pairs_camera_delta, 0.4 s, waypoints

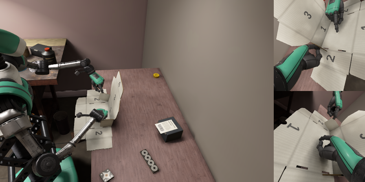R -243 197 1238, -7 71 70, 1 -70 71, 0, tips 33 78 94, 29 112 120, 5 40 64, -10 38 58, -22 37 55. L -285 0 1399, -4 78 63, -84 -37 40, 0, tips 33 -78 94, 29 -110 121, 5 -40 64, -10 -38 59, -22 -37 55. Base. Camera 1805, 6 -78 -63

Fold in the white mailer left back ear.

R: position x=-1 y=+13 z=+5 rotation rx=-3.5 ry=-0.2 rz=-0.3 thumb thumb_x=+0 thumb_y=+0 thumb_z=+0 index index_x=-3 index_y=-20 index_z=+5 middle middle_x=+0 middle_y=+0 middle_z=+1 ring ring_x=+0 ring_y=+0 ring_z=+0 little little_x=+0 little_y=+0 little_z=+1 | L: position x=+10 y=+45 z=-39 rotation rx=-0.6 ry=-5.8 rz=-4.0 thumb thumb_x=+0 thumb_y=+0 thumb_z=+0 index index_x=+1 index_y=+0 index_z=+0 middle middle_x=+0 middle_y=+0 middle_z=+0 ring ring_x=+0 ring_y=+0 ring_z=+0 little little_x=+0 little_y=+0 little_z=+0 | base forward=+0 left=+0 turn_left=+0.0
